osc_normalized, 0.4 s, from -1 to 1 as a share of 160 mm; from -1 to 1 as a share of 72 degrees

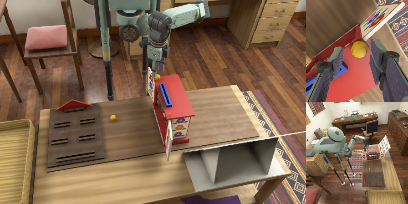R 556 87 1008, 0 0 -100, -84 53 0, 42. Base. Camera 1439 -100 1782, -66 14 -74, 15 99 5

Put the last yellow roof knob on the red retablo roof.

[0.071, -0.346, 0.006, -0.002, -0.006, 0.444, 0.31, 0.000, 0.000, 0.000]
